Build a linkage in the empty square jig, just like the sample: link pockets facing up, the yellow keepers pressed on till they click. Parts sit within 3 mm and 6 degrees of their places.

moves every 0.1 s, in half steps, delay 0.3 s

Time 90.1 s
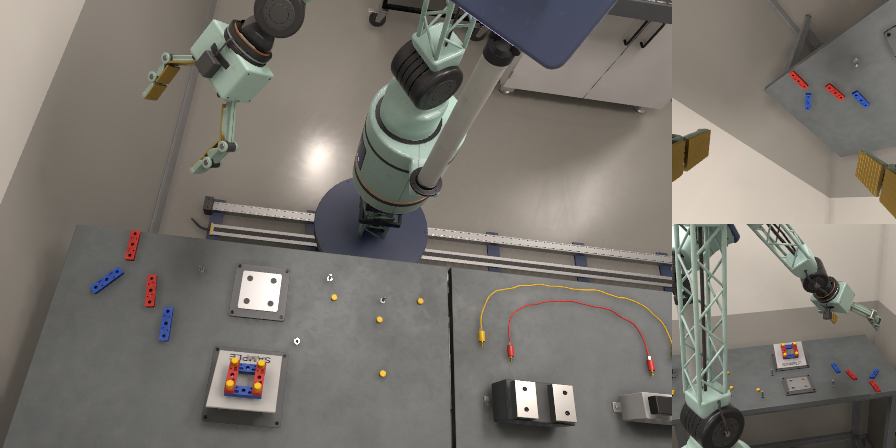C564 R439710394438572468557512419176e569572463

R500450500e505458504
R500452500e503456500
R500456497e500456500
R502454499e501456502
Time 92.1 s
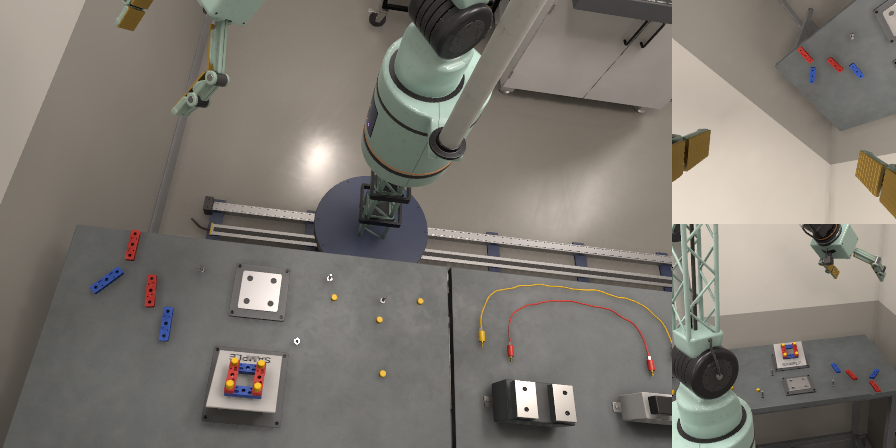C564 R439664394439573468557512419176e569526463

hold
R500498500500500500500 B499500500
B492500500
B479500500
B464500499
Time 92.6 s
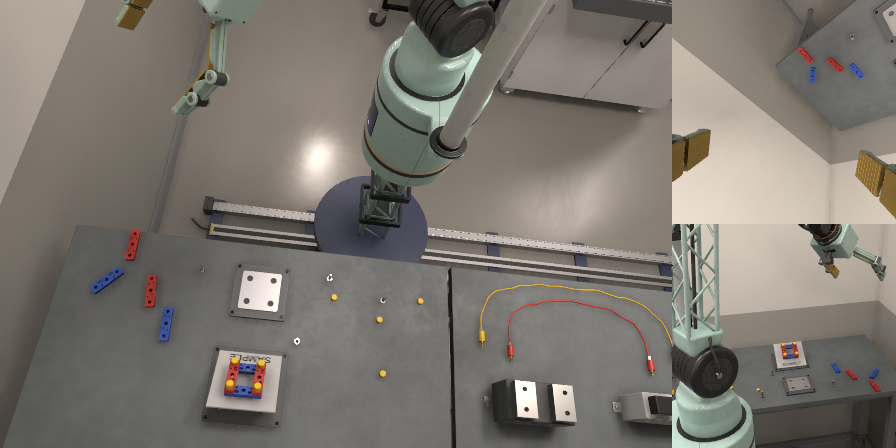C564 R439664394439573468557512419176e569525463

B453500499
B447500499
B448500500
B454500500
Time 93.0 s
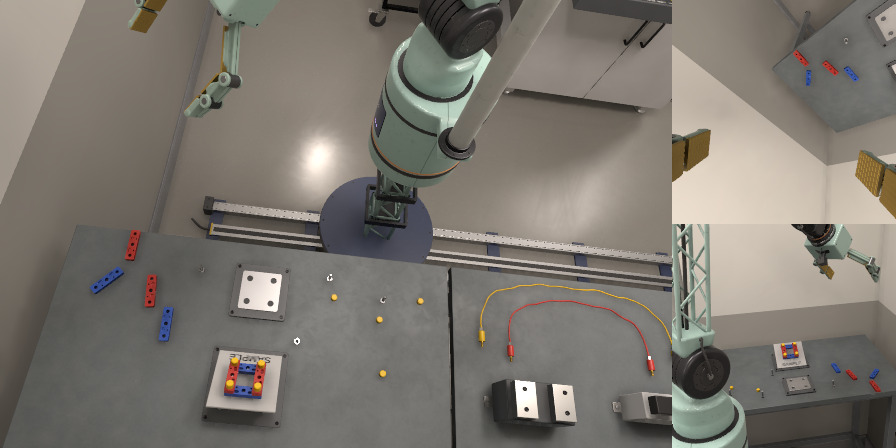C564 R446664394439573468557512419176e576525462

B464500499
B478500499
hold
hold
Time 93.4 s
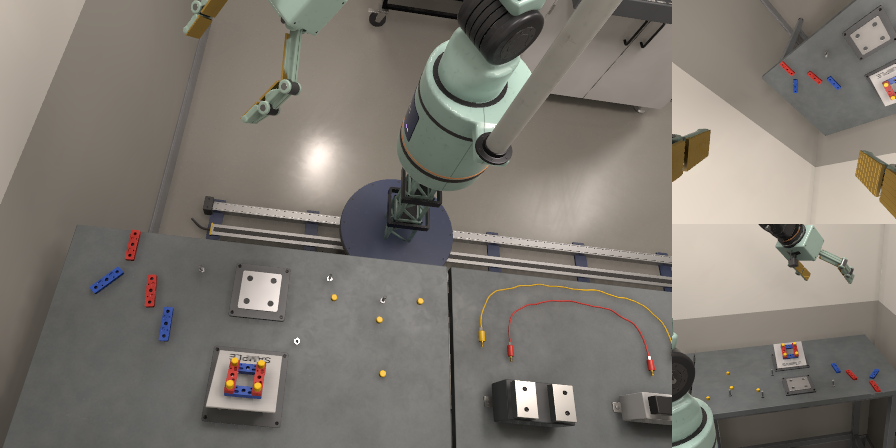C564 R469664392439572469557513418176e599525461

hold
hold
hold
hold
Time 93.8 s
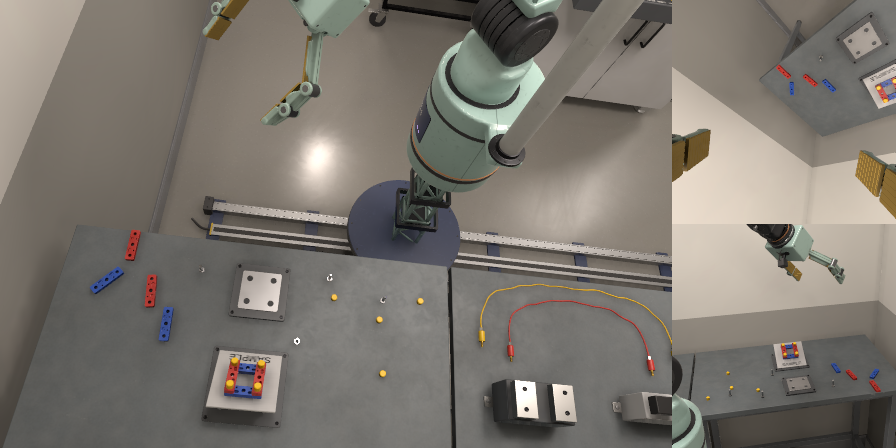C564 R474663392438572469556513418176e605525460

hold
R497512502507494502500
R492524506515490504500
R485536506521484504500
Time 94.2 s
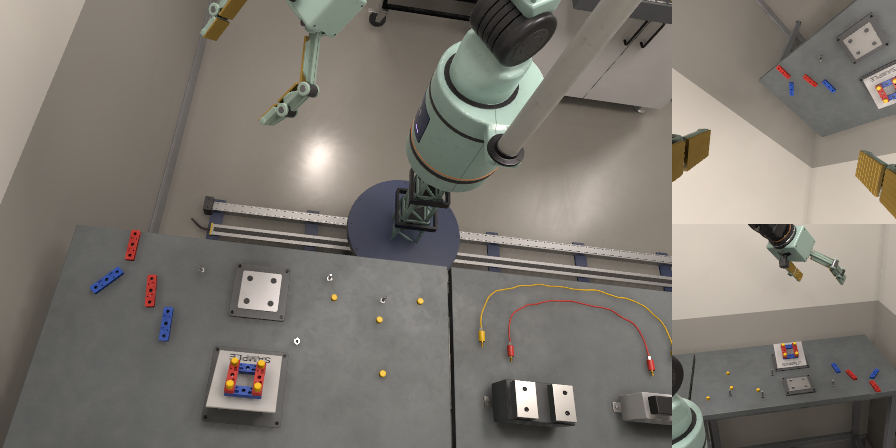C564 R474664392439573469556512418176e604525460

R484544509526480505500
R483548510529478506500
R482546509529478506500
R484546509529478506500
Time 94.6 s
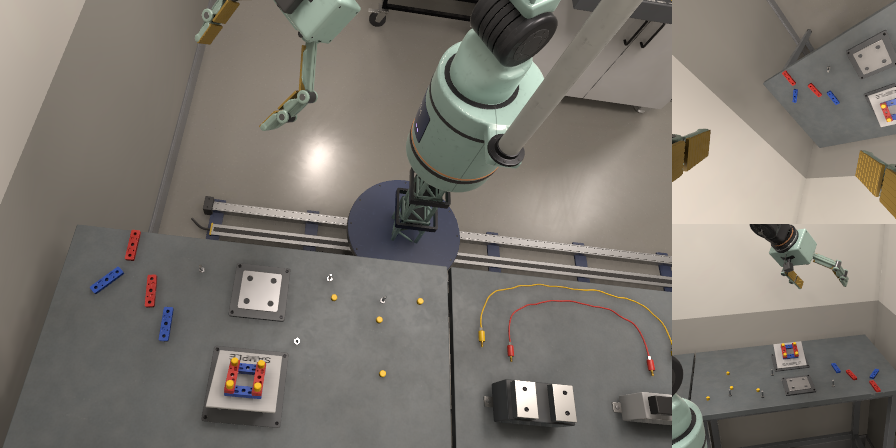C564 R472669393440575472564524427176e600525458

R484546509528478507500
R483544508528476507500
R483544508528476507500
R483544508526476505500
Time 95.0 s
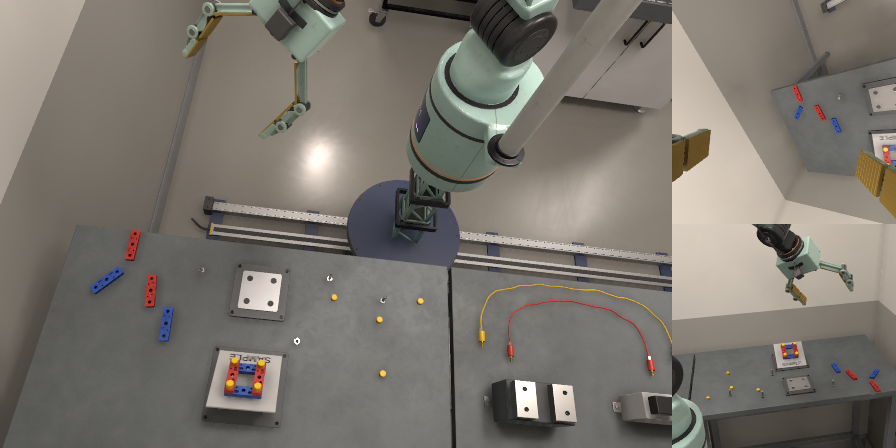C564 R468679395441577478574541446176e590527453

R484542505526476505500
R485540504526476505500
R485542504526476505500
R486542501526474505500
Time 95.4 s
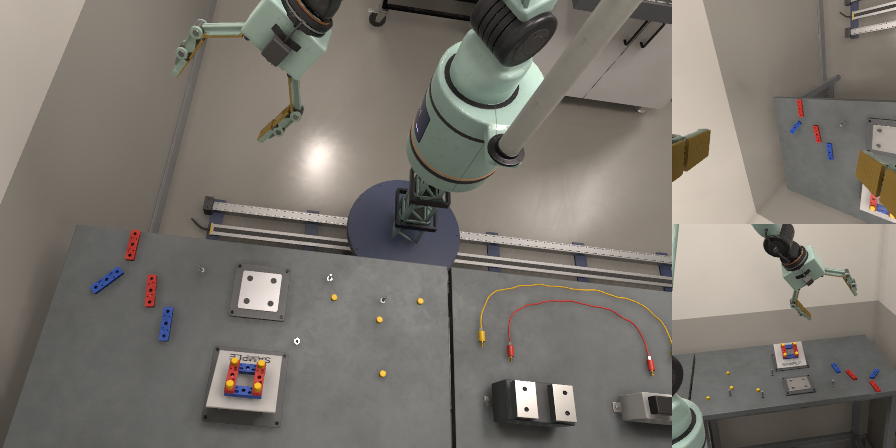C564 R464689397441579482580553471176e580530447

R486542501525474506500
R486540501524474505500
R486540498524474505500
R486540498524474505500
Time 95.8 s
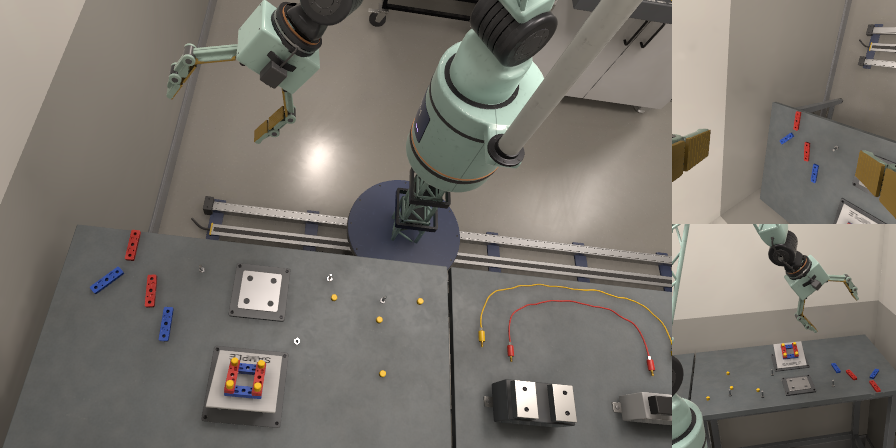C564 R461698397441580486581559498176e571533442

R486540495524472505500
R488540494524472505500
R490540493522472506500
R491542492521472504500
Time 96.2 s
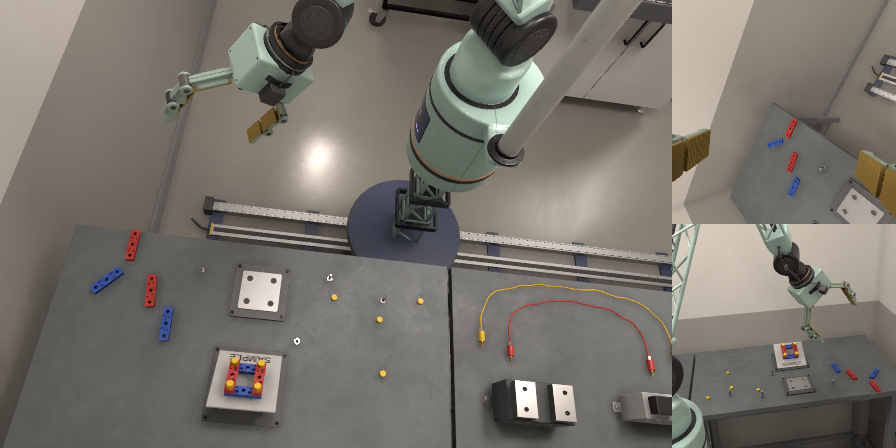C564 R458707397441580489576560526176e562537436

R491542492521470504500
R490542490521470504500
R492542489521470504500
R493540488521470504500
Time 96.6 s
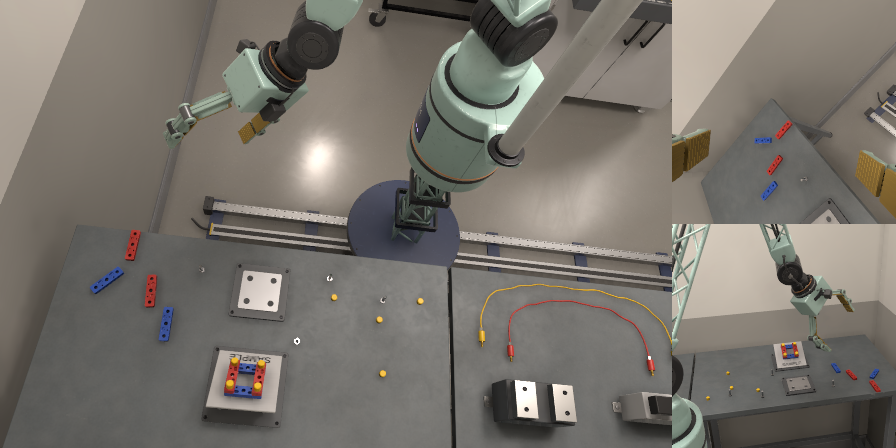C564 R455716395441580489565555552176e553542431

R495542486520470503500
R495542484518470504500
R497544482518470504500
R498544481518468504500
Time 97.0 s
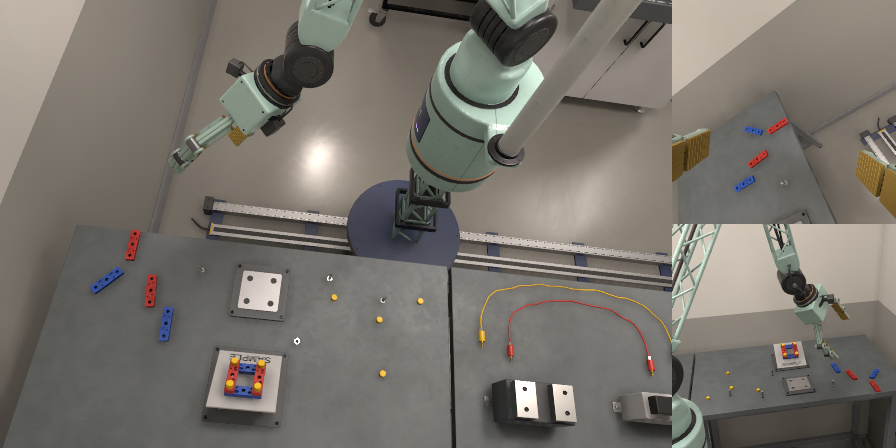C564 R454725393441580488549547574176e544548426

R500544483518468504500
R502544483516468505500
R503544480515468504500
R504546479515468504500
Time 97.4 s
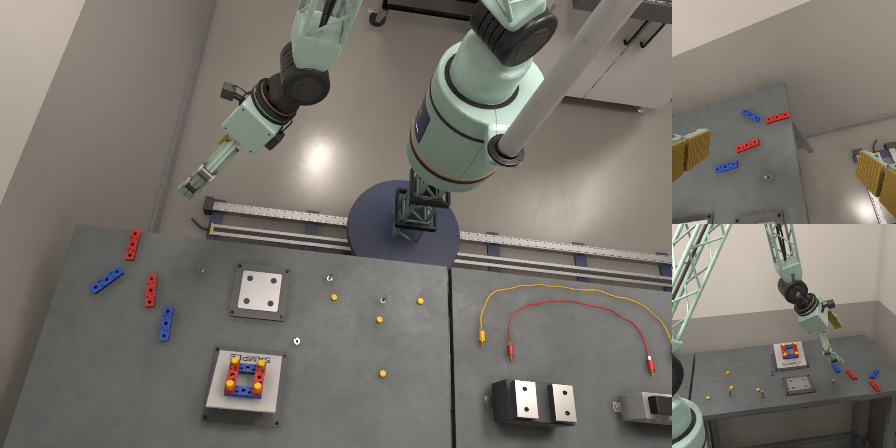C564 R453734389442580486528536589176e536554420

R506546478515466504500
R510548477514466505500
R510548477512466503500
R514550475512466503500
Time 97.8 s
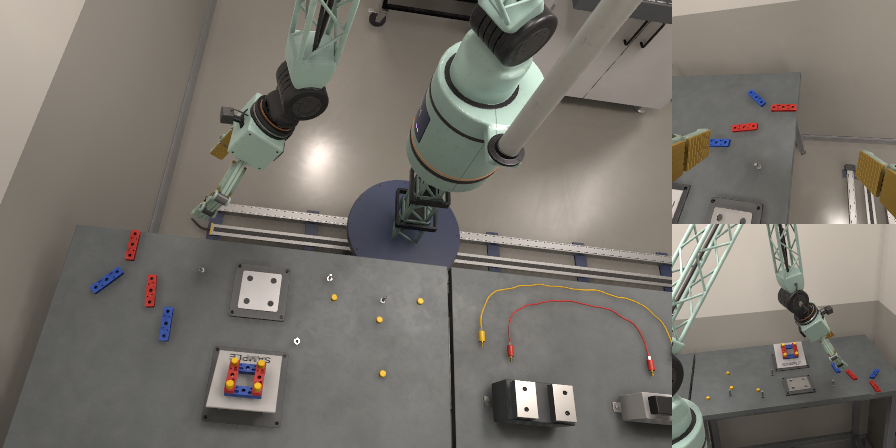C564 R454744385443580482504524597176e528561415

R514548475512466503500
R518548474512466503500
R521550474510464503500
R522550473510464503500
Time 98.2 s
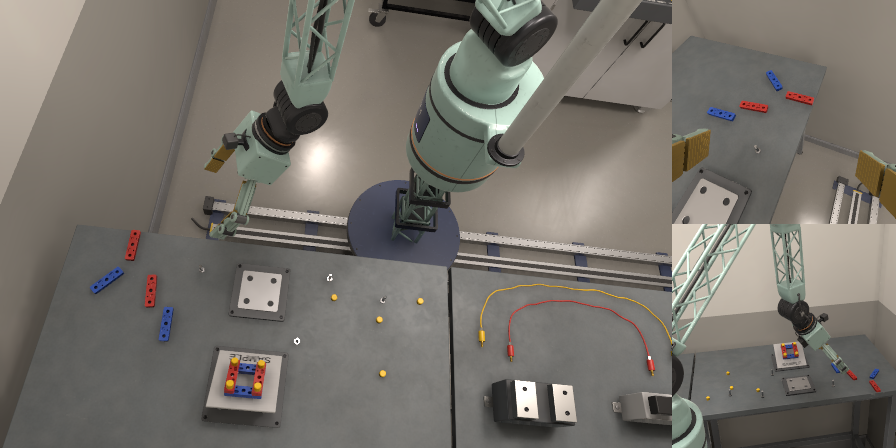C564 R456755379446581477478513597176e521569410

R525548476510466503500
R522538479507472502500
R516528485503480500500
R510516493500488500500
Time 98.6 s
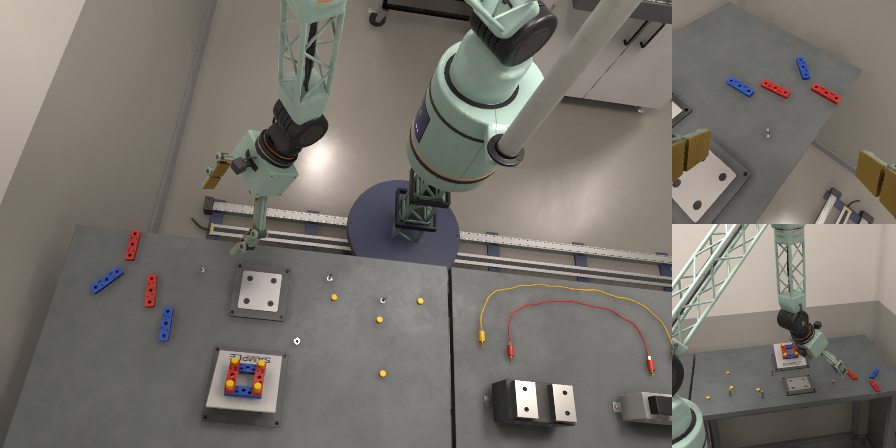C564 R460766374450582471453503588176e514578405

hold
hold
hold
hold
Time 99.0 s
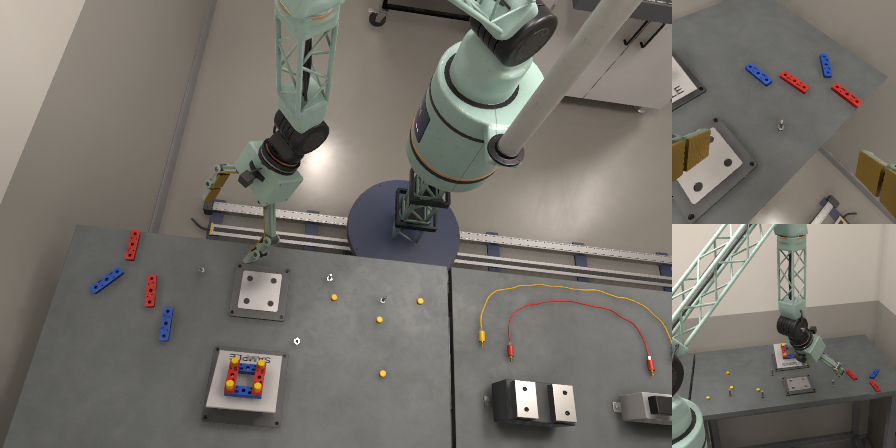C564 R464771371453582467442499581176e510584403

hold
R483506488500500500460
R467514472500500500460
R449526459502500499460
R441534452
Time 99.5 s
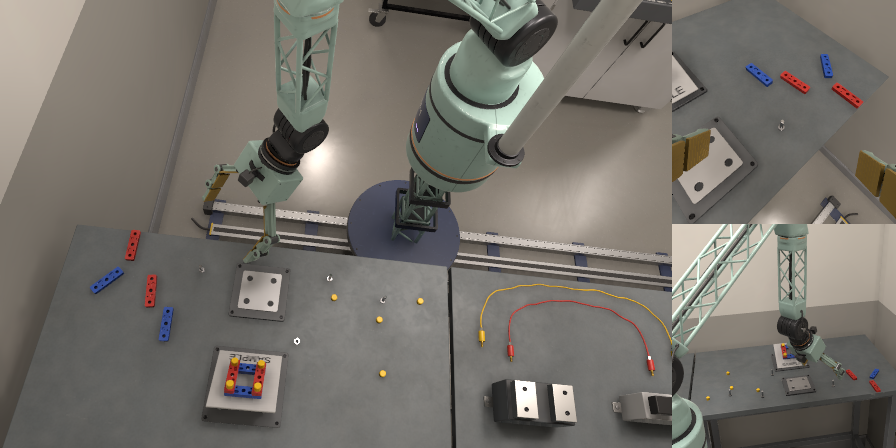C564 R464771371454582467442500581176e509584403

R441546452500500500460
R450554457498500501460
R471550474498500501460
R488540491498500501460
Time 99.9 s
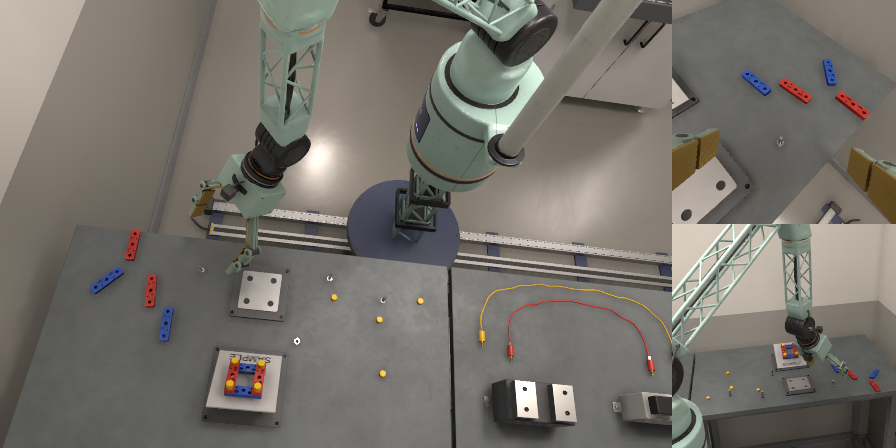C564 R454776363454583467442500581153e506589399

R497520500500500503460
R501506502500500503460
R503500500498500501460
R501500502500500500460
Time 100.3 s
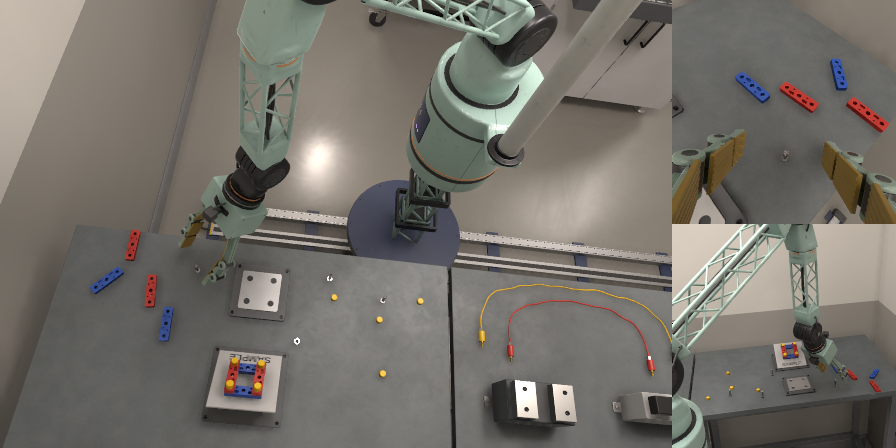C564 R446787357455583467442500581095e501600395

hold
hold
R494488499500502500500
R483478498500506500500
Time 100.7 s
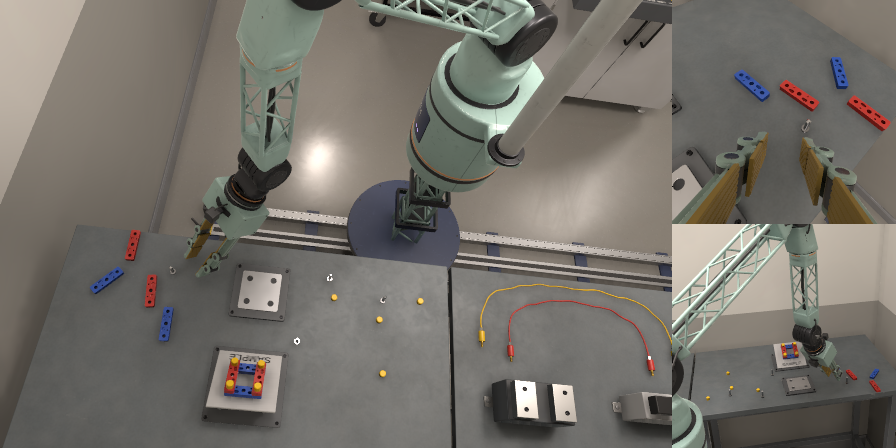C564 R446787357454583467442500581038e500601394

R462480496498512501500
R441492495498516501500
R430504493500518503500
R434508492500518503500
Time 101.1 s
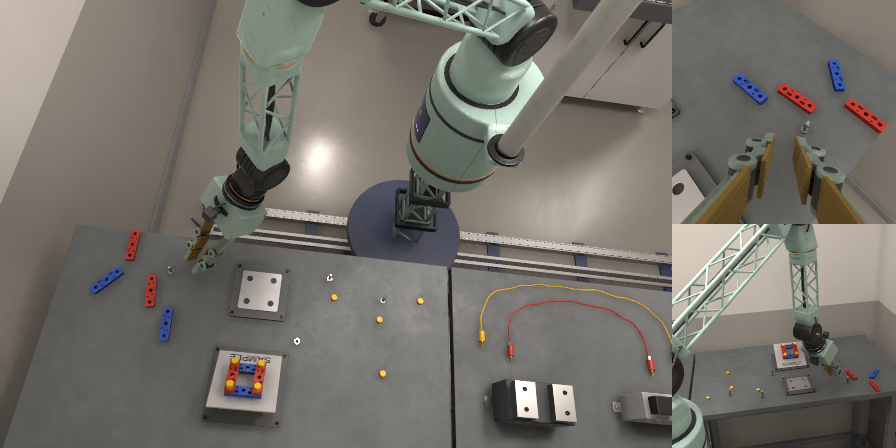C564 R445785357454582468443500582027e501599395

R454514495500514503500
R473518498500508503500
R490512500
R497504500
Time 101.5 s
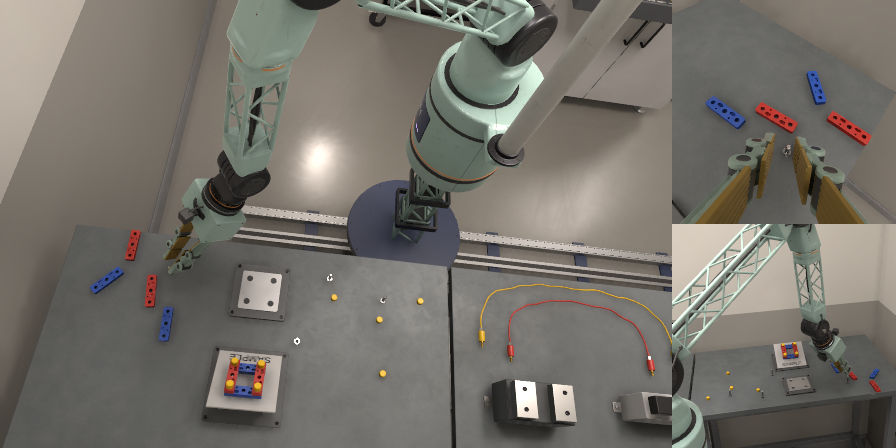C564 R431785355450582473453501588027e500602394

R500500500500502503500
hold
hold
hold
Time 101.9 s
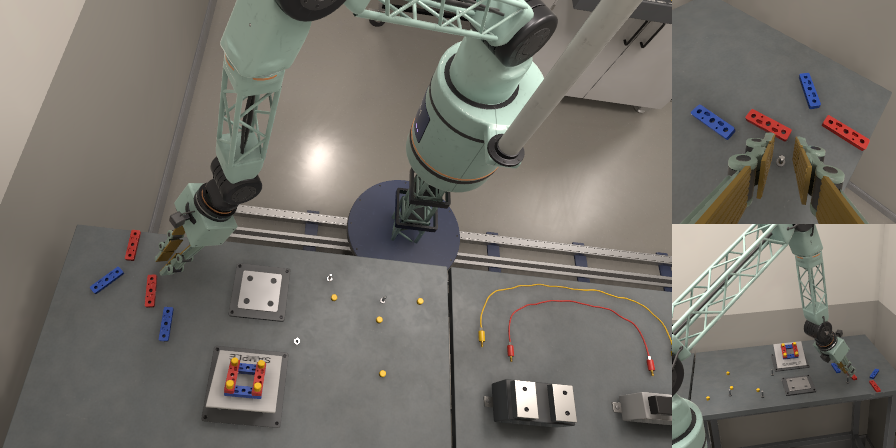C564 R428787355448582474456501590027e498605393

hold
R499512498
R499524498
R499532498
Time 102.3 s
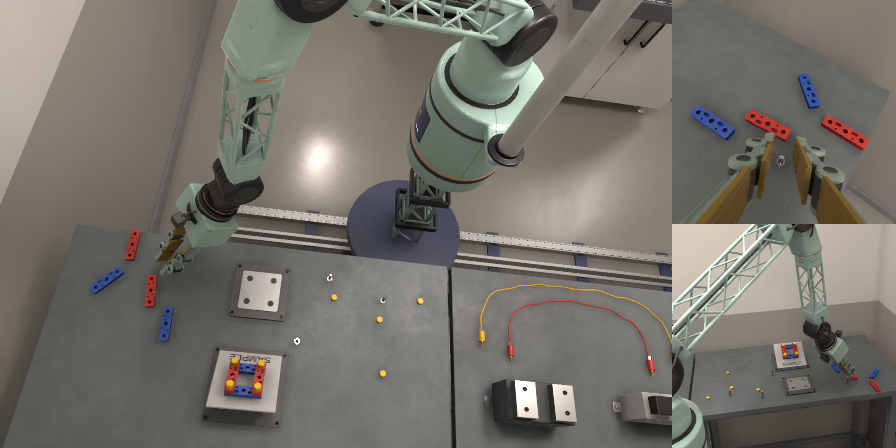C564 R428788355447581475457500590027e498605393

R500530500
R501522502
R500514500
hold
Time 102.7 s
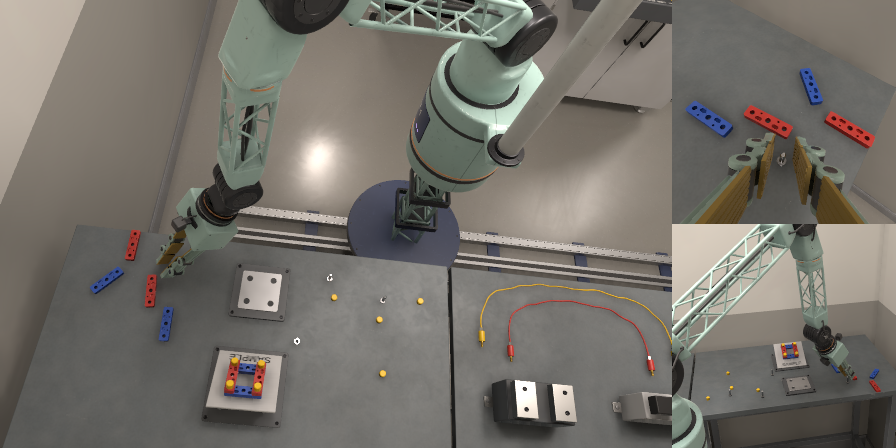C564 R428793355447581475457500590027e497609392

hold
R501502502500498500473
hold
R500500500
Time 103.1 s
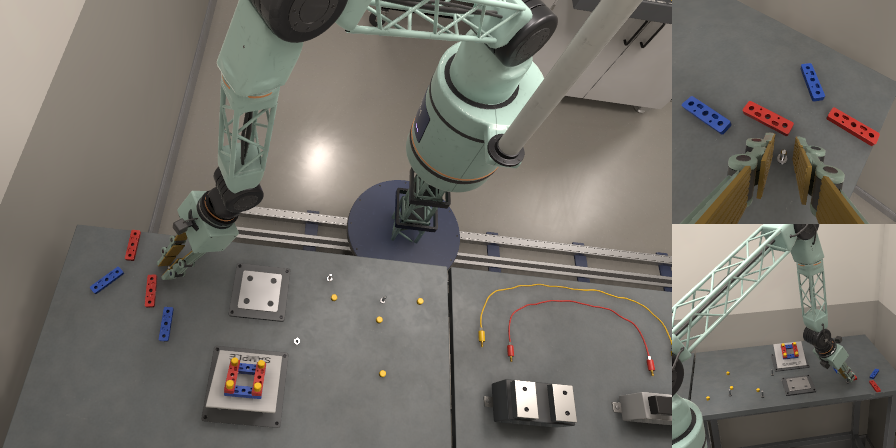C564 R428795355447581475457500590027e495612391

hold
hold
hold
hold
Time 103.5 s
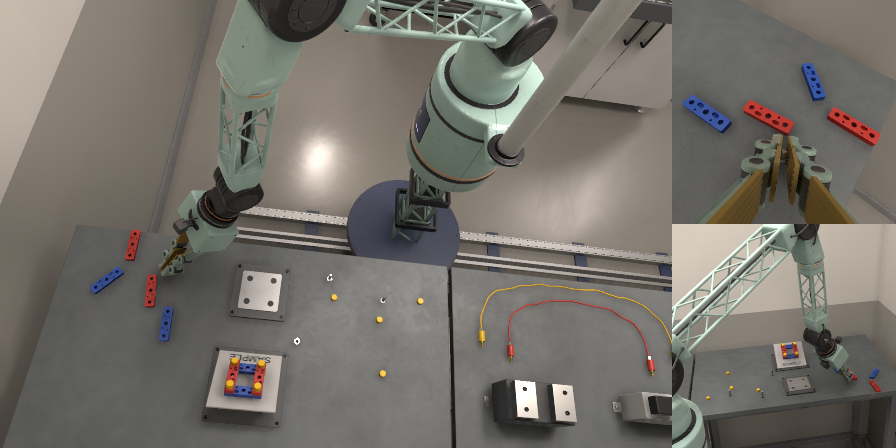C564 R428795355447581474456500590006e495612391

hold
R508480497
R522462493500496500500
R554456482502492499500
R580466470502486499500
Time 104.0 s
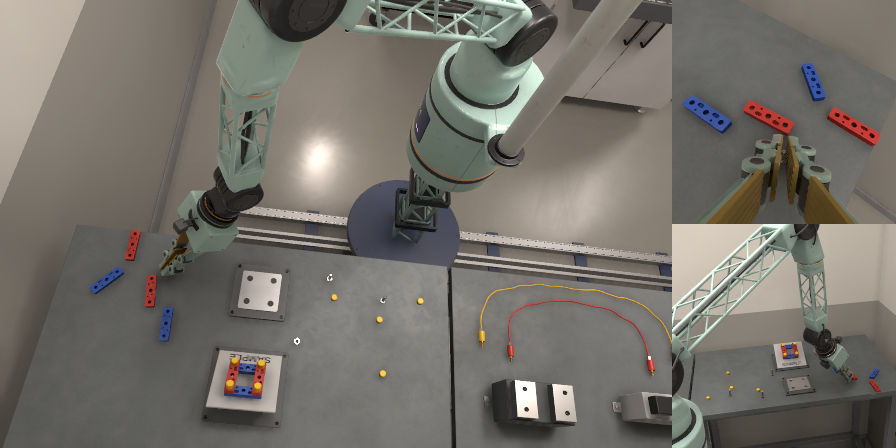C564 R428795355447581474456500590006e495612391

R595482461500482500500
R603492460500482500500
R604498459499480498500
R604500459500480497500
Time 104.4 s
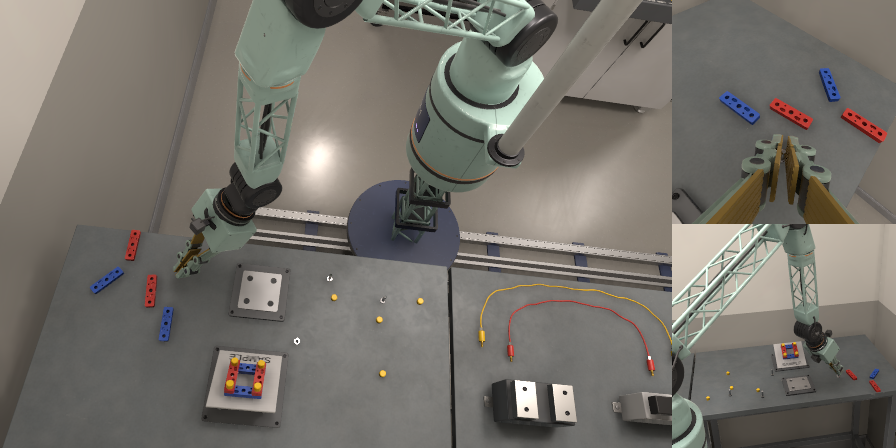C564 R441787350449581471450500586006e502603389

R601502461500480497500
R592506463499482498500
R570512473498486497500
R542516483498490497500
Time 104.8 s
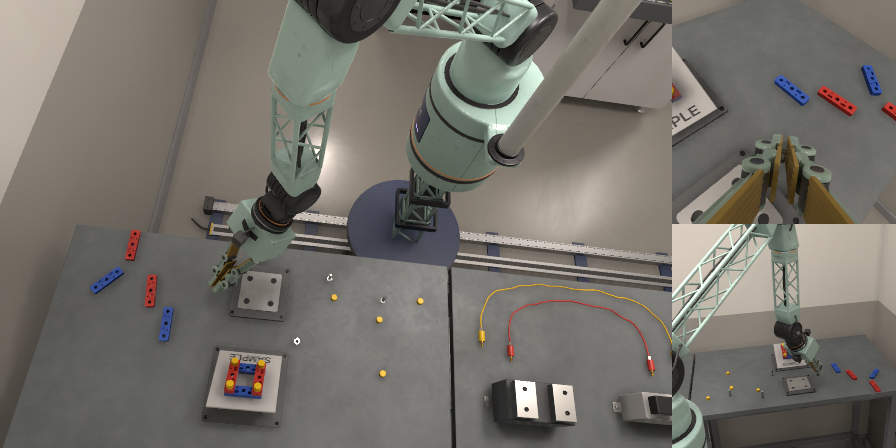C564 R463786342453581465439499579006e511600380

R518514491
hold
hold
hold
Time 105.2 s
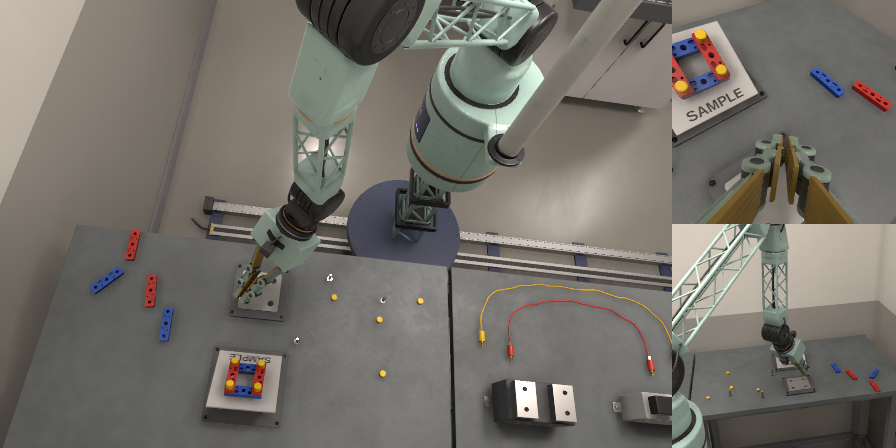C564 R476788337456581461432499574006e516601373

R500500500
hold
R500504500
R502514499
